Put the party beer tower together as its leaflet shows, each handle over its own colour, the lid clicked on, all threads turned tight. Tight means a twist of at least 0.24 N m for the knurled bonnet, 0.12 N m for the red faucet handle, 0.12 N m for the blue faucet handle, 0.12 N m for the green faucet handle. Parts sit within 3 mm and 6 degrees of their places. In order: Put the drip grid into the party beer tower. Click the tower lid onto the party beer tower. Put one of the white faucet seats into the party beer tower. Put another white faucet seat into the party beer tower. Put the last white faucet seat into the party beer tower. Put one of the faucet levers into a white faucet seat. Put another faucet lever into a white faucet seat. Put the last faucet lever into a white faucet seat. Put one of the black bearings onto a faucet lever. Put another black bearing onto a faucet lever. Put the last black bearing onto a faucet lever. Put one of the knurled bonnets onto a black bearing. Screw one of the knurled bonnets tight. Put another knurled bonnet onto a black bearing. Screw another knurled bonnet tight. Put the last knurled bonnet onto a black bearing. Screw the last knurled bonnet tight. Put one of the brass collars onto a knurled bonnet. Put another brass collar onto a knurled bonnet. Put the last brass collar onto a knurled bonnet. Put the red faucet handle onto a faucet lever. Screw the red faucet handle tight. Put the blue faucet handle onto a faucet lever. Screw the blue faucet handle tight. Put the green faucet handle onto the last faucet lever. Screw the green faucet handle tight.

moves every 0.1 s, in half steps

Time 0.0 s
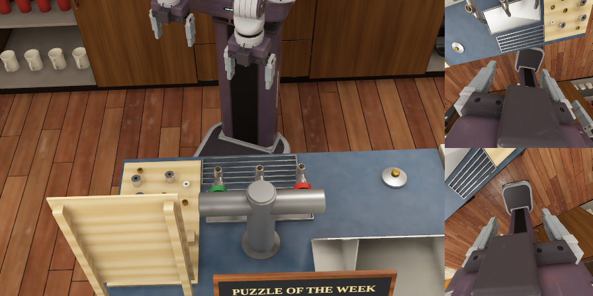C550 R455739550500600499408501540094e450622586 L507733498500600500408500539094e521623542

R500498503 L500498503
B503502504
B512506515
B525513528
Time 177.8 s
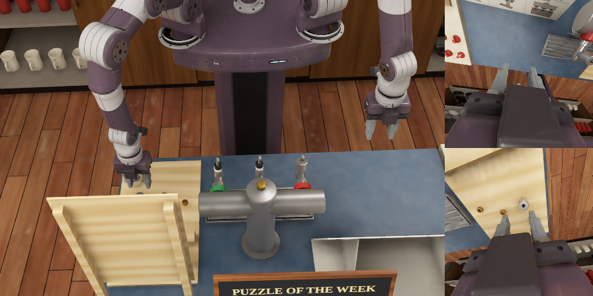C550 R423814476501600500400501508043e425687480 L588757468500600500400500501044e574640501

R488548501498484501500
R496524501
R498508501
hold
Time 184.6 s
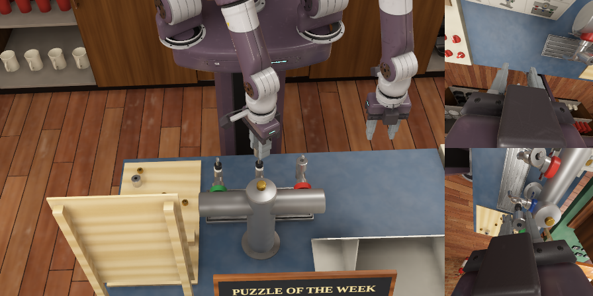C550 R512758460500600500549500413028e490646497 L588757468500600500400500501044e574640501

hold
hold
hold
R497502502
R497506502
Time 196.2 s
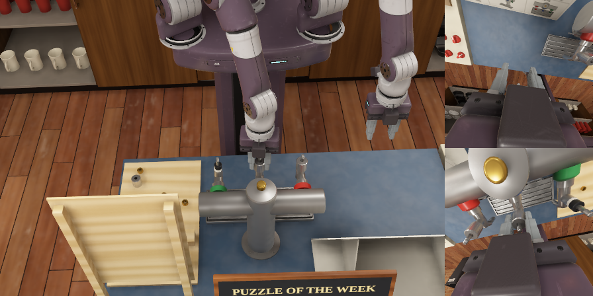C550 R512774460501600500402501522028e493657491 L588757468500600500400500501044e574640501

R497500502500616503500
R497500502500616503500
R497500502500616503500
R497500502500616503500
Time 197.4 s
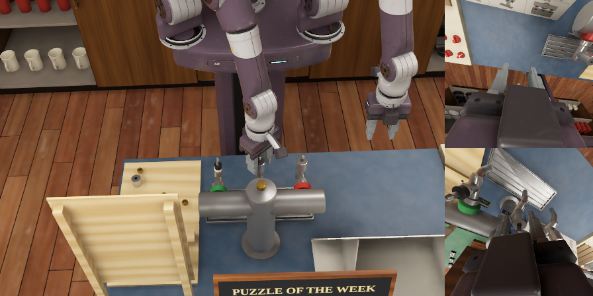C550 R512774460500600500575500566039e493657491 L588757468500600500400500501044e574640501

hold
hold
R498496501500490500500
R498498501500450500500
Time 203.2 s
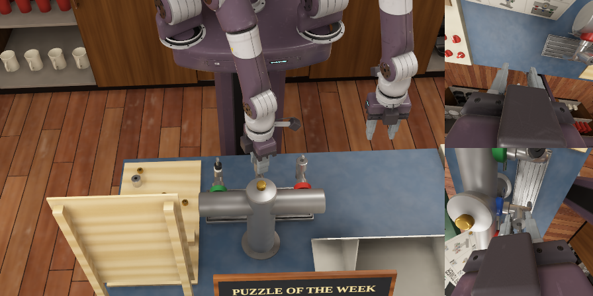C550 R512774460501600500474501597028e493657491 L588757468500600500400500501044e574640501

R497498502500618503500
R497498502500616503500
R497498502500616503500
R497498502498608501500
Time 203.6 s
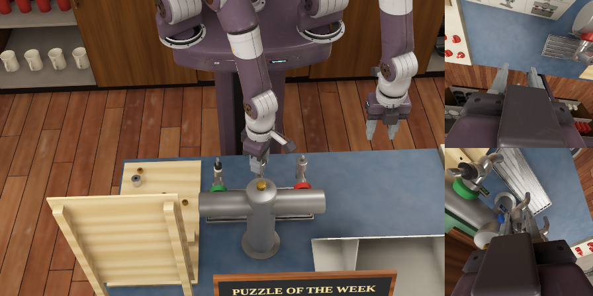C550 R512774460500600500558500581028e494657490 L588757468500600500400500501044e574640501

R497498502498568501500
R497498502500526500511
hold
hold
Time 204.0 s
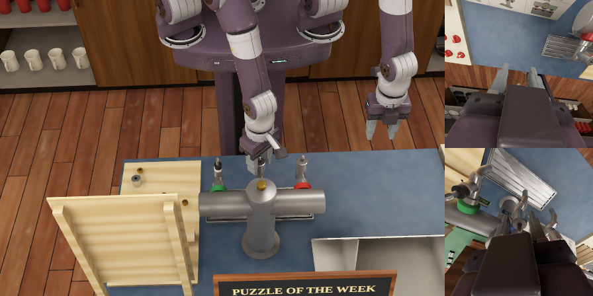C550 R512774460501600500574499568039e493657490 L588757468500600500400500501044e574640501

hold
R498498501498492501500
R498498501500456500500
R497498502500414500500
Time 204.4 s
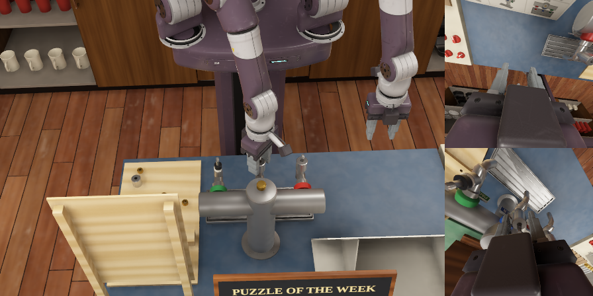C550 R512774460500600500556500583039e494657490 L588757468500600500400500501044e574640501

R497500502500396500500
R498500501502394499500
R498498501502394499500
R498498501500392500500
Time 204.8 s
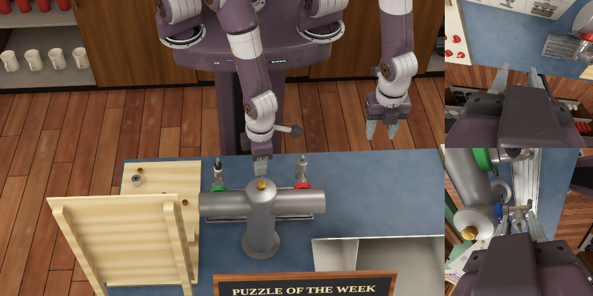C550 R512774460500600500479500598039e494657490 L588757468500600500400500501044e574640501

R500498503500392500500
R498498504502394499500
R497498502502394499500
R498498501502392499500
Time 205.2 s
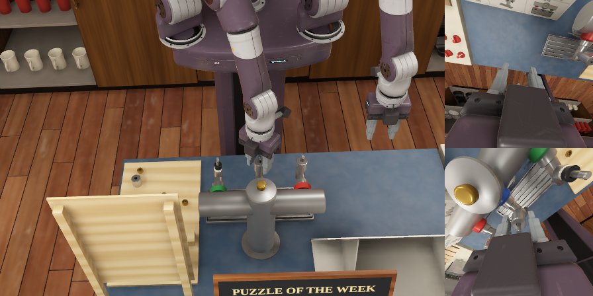C550 R512774460500600500414500551039e494657490 L588757468500600500400500501044e574640501

R498498501500392500500
R498498501500394500500
R497498502502394499500
R497500502502394499500
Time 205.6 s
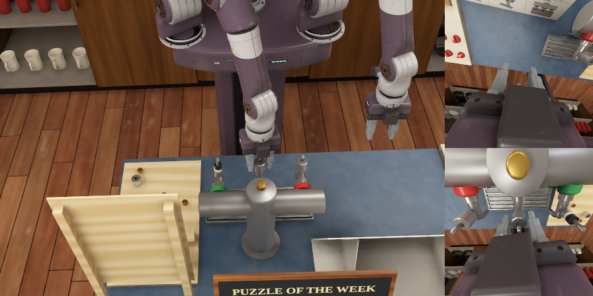C550 R512774460500600500404500473039e494657490 L588757468500600500400500501044e574640501

R498500501500394500500
R498498501500394500500
R498498501500392500500
R497498502500400500500
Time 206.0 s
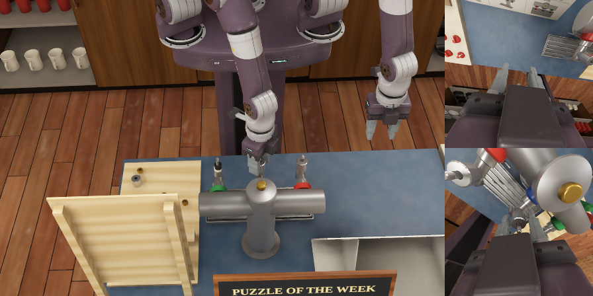C550 R512775460500600500453500412039e494657490 L588757468500600500400500501044e574640501

R498498504500438500500
R498498501500476500461
R498498501
hold
hold
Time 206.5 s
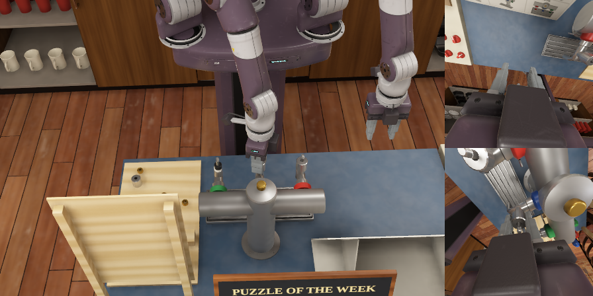C550 R512774460500600500471500404028e494657490 L588757468500600500400500501044e574640501

hold
hold
R498498501500548500500
R498498501500594500500
R498498501498610501500
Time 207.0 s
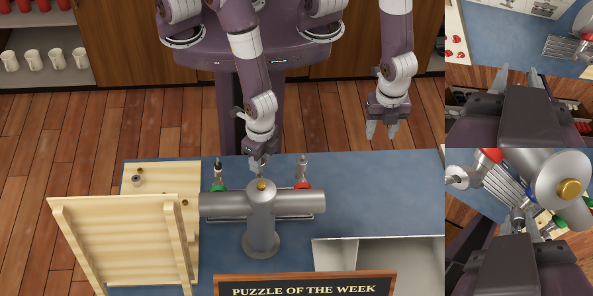C550 R512774460500600500432500427028e494657490 L588757468500600500400500501044e574640501

R498498501498610501500
R498498501498610501500
R498498501498612501500
R497498500498610501500
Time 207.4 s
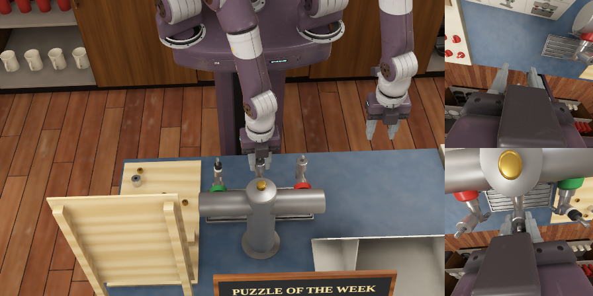C550 R512775460501600500400501503028e494657490 L588757468500600500400500501044e574640501

R496498501498610501500
R496498501500610503500
R496498501500610503500
R496498501500610503500
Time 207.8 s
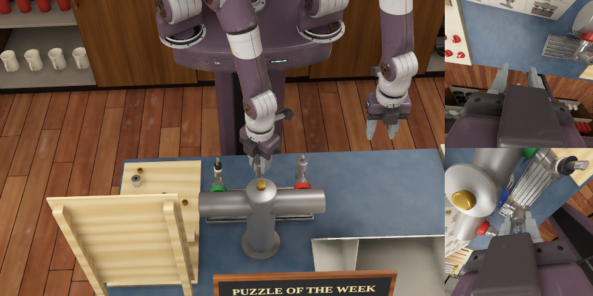C550 R512775460501600500435501576028e493657490 L588757468500600500400500501044e574640501

R496498501500606503500
R496498501500590503500
R496498501500570503500
R494498502500550503500
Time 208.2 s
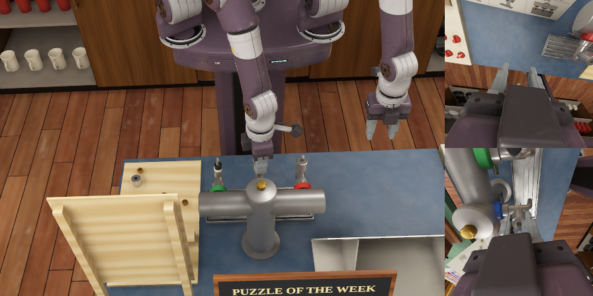C550 R512775460501600500492500600028e494657490 L588757468500600500400500501044e574640501

R494498502500534503500
R494498502500518503500
hold
hold
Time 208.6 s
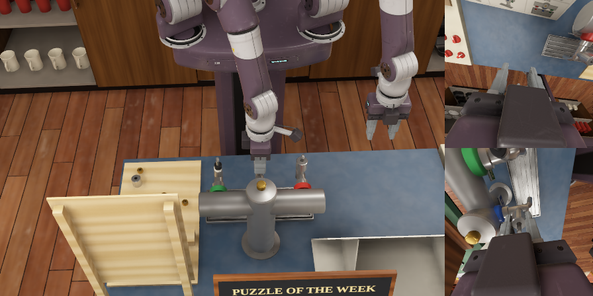C550 R512775460500600500504500600028e494657490 L588757468500600500400500501044e574640501

R495498504500514500500
R495498504500532500500
R495498504500546503500
R495498504500554503500
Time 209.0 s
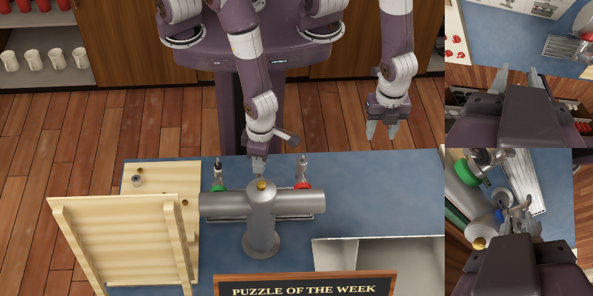C550 R512775460500600500531500595028e494657491 L588757468500600500400500501044e574640501

R495498504500548500500
R495498504500532500500
R495498504500516503500
hold
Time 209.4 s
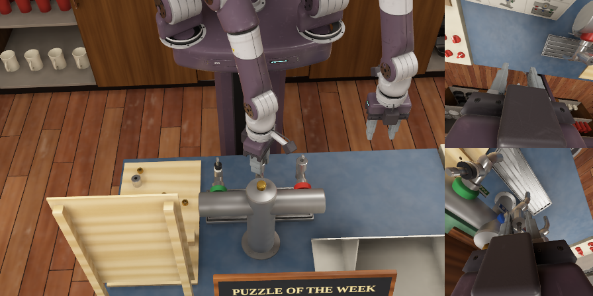C550 R512775460500600500550500587028e494657490 L588757468500600500400500501044e574640501

R495498504500500500500
hold
hold
hold
R495498504500498500511
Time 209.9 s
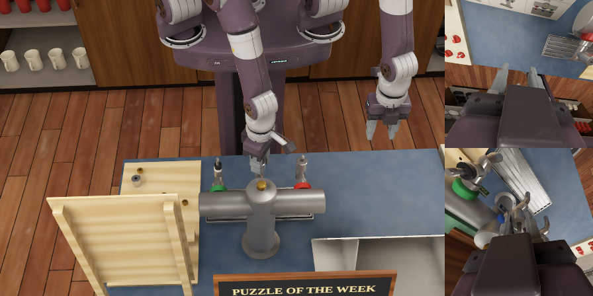C550 R512775460500600500550500586028e494657490 L588757468500600500400500501044e574640501

hold
hold
hold
R498500501500492500500
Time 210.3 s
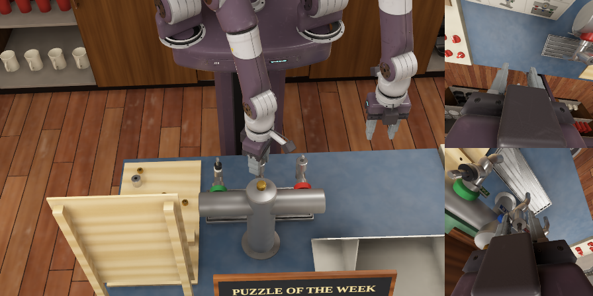C550 R512775460500600500549500587039e493657491 L588757468500600500400500501044e574640501

R498500501500458500500
R498498501500418500500
R500498503500400500500
R498498501500398500500
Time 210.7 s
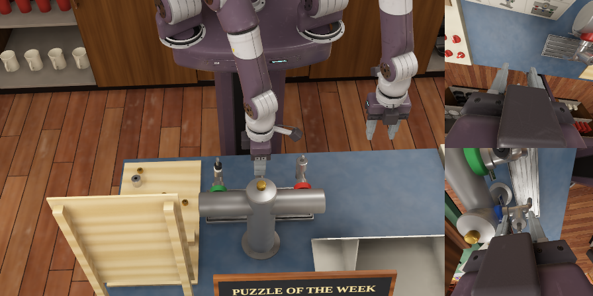C550 R512775460500600500491500600039e494657491 L588757468500600500400500501044e574640501

R497498502502398499500
R497498502502398499500
R498498501500396500500
R498498501500404500500
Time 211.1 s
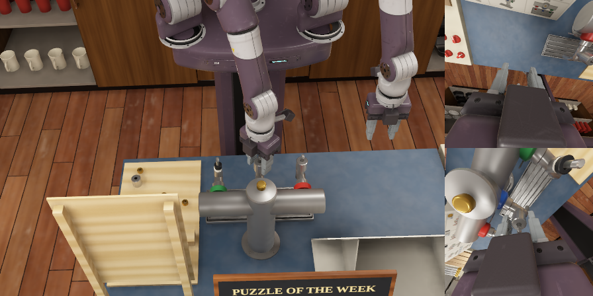C550 R512775460500600500424500565039e494657491 L588757468500600500400500501044e574640501

R500498503500440500500
R498500504500478500461
R497500502
hold
hold
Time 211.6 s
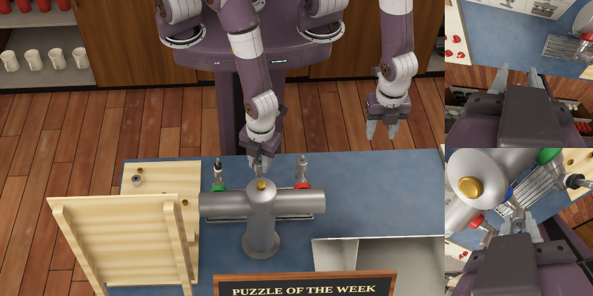C550 R512775460500600499413500550028e494657491 L588757468500600500400500501044e574640501

hold
hold
R497498502500516500500
R497498502500536500500
R497498502500550500500
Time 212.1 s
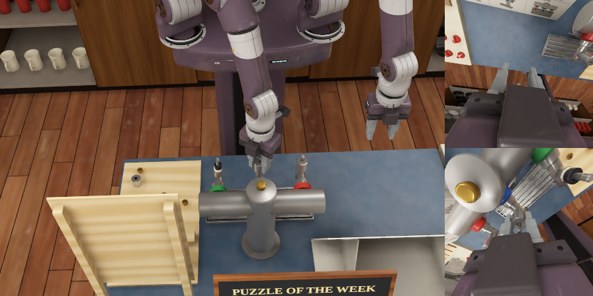C550 R512775460500600500420500561028e494657491 L588757468500600500400500501044e574640501

R497498502500556500500
R497498502500548500500
R497498502500534500500
R497498502500518500500
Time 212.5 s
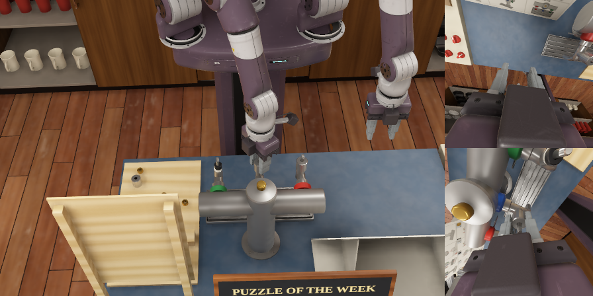C550 R512775460500600500446500584028e494657491 L588757468500600500400500501044e574640501

hold
hold
R497498502500516500500
R497498502500532500500
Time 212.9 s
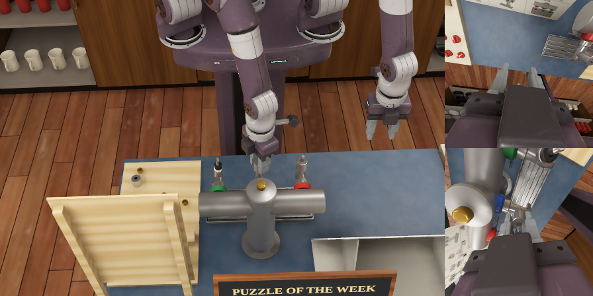C550 R512775460500600500452500588028e494657491 L588757468500600500400500501044e574640501

R497498502500548500500
R497498502500556500500
R497498502500548500500
R497498502498534501500
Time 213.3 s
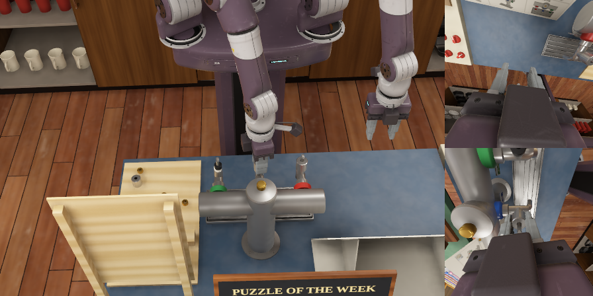C550 R512775460500600500486500599028e494657490 L588757468500600500400500501044e574640501

R497498502498518501500
R497498502500506500500
hold
hold
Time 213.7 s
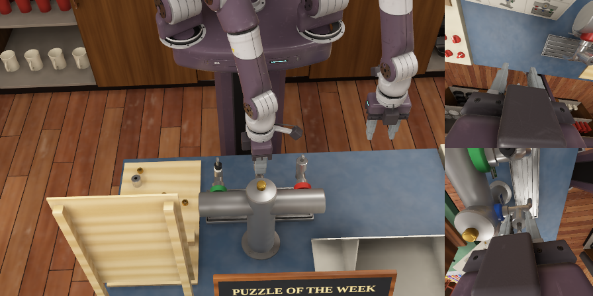C550 R512775460500600500494500600028e494657491 L588757468500600500400500501044e574640501

R497498502500514500500
R497498502500532500500
R497498502498548501500
R497498502498556501500
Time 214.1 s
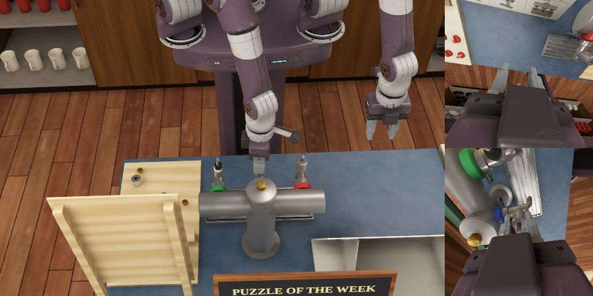C550 R512775460500600500516500599028e494657491 L588757468500600500400500501044e574640501

R497498502500548500500
R497498502498534501500
R497498502498518501500
hold
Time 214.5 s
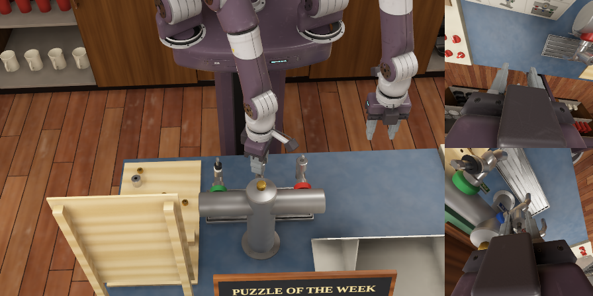C550 R512775460500600500541500591028e494657491 L588757468500600500400500501044e574640501

hold
hold
R497498502500500500511
hold
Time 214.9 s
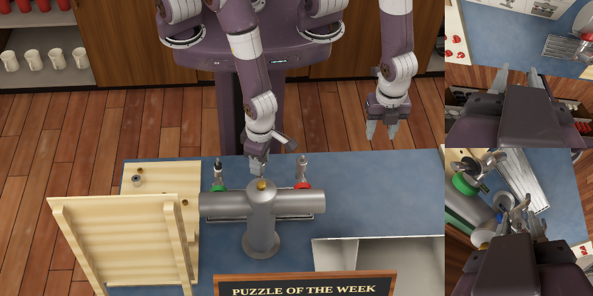C550 R512775460500600500542499591039e493657490 L588757468500600500400500501044e574640501

R497498502498494501500
R498498501498456501500
R498500501500418500500
R498500501502400499500
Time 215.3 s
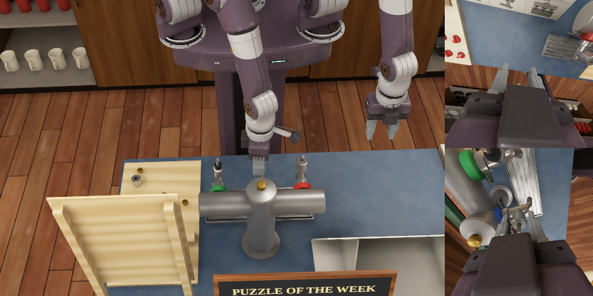C550 R512775460500600500501500600039e494657491 L588757468500600500400500501044e574640501

R498498501502398499500
R498498501500398500500
R498498501500398500500
R497498502502396499500
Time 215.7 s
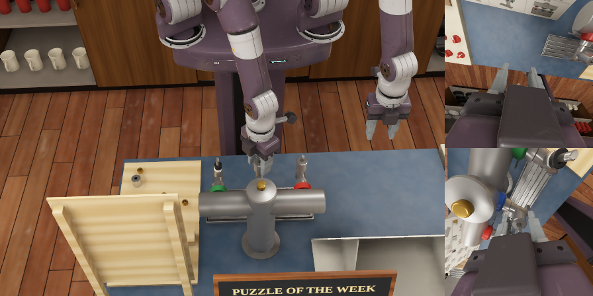C550 R512775460500600500431500572039e494657491 L588757468500600500400500501044e574640501

R497498502502404499500
R498498501500440500500
R498498501500478500461
hold
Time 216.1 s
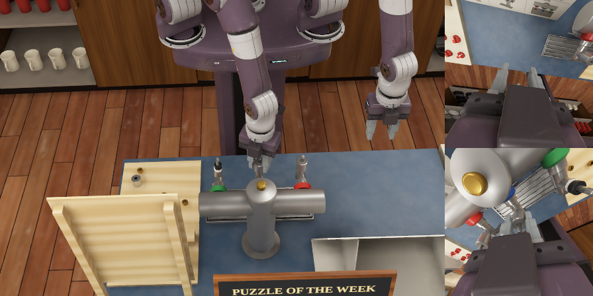C550 R512775460500600500409500542028e494657491 L588757468500600500400500501044e574640501

R497498502500500500500
hold
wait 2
R497498502500518500500
R497498502500536500500
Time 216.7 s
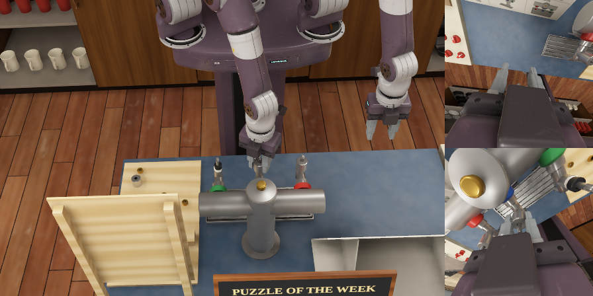C550 R512775460500600500413500550028e494657490 L588757468500600500400500501044e574640501

R497498502500550500500
R497498502500556500500
R497498502500548500500
R497498502500534500500
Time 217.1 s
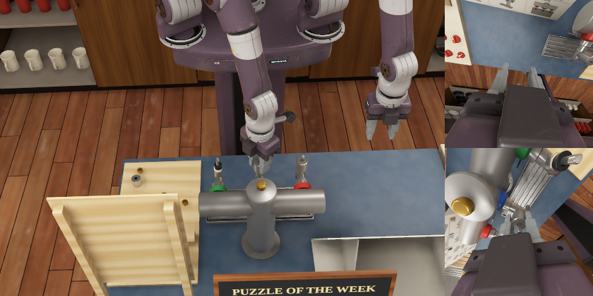C550 R512775460500600500437500578028e494657490 L588757468500600500400500501044e574640501

R497498502500516500500
R497498502500504500500
hold
hold
R497498502500516500500
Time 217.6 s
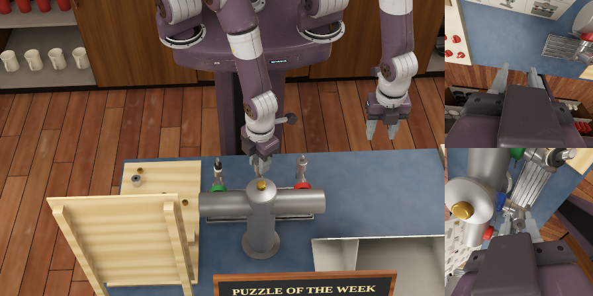C550 R512775460500600500440500580028e494657490 L588757468500600500400500501044e574640501

R497498502498532501500
R497498502498546501500
R497498502500556500500
R497498502500548500500
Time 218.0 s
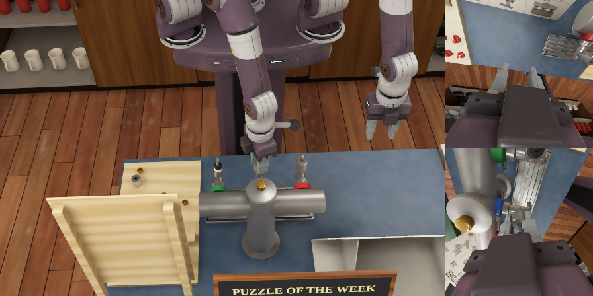C550 R512775460500600500470500595028e493657490 L588757468500600500400500501044e574640501

R497498502498532501500
R497498502498518501500
hold
hold
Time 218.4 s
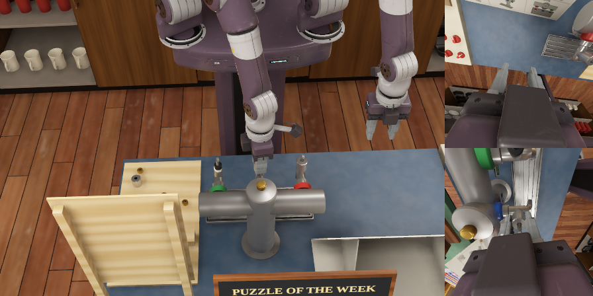C550 R512775460500600500486500599028e494657490 L588757468500600500400500501044e574640501

R497498502500514500500
R497498502500532500500
R497498502498548501500
R497498502498556501500
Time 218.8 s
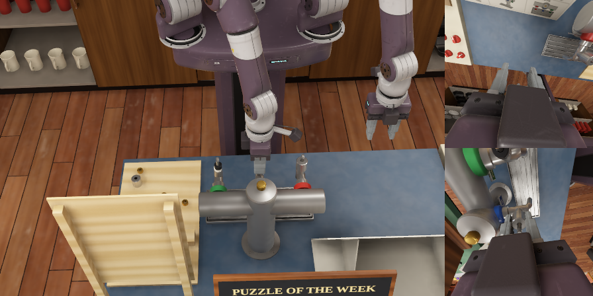C550 R512775460500600500507500600028e493657490 L588757468500600500400500501044e574640501

R497498502498548501500
R497498502498532501500
R497498502498516501500
hold
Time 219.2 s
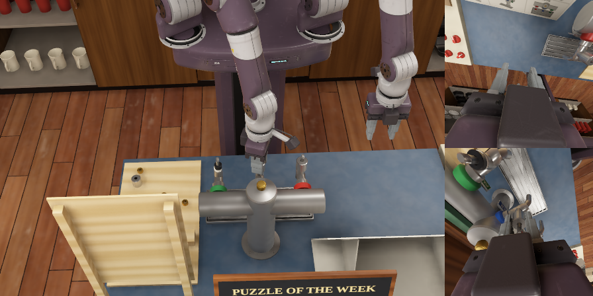C550 R512775460500600500533500594028e493657491 L588757468500600500400500501044e574640501

hold
R497498502498516501500
R497498502498534501500
R497498502498548501500
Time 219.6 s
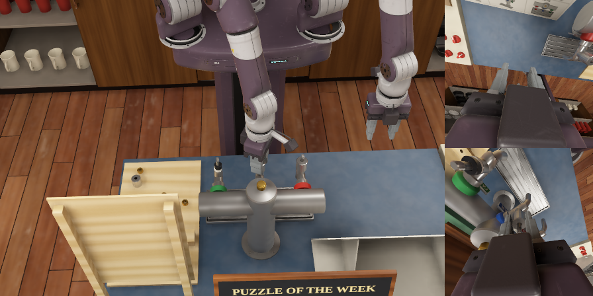C550 R512775460500600500545500590028e493657491 L588757468500600500400500501044e574640501

R497498502498556501500
R497498502498548501500
R497498502498532501500
R497498502500516503500
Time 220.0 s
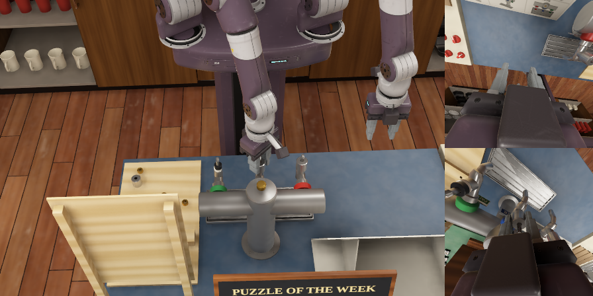C550 R512775460501600500572499569028e493657491 L588757468500600500400500501044e574640501

hold
hold
hold
R497498502498500501511
hold
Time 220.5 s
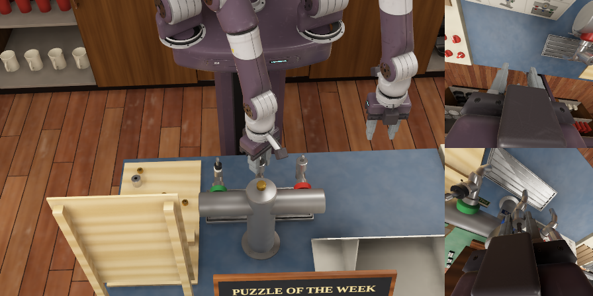C550 R512775460500600500574500568038e493657491 L588757468500600500400500501044e574640501

hold
hold
R498500501500492500500
R498500501500456500500
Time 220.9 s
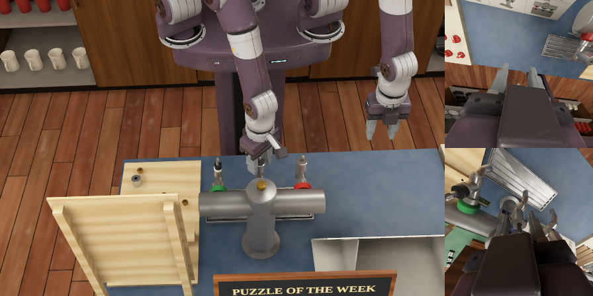C550 R512775460500600500572500569039e494658491 L588757468500600500400500501044e574640501

R498498501500418500500
R498498501502402499500
R498498501502398499500
R498498501502398499500
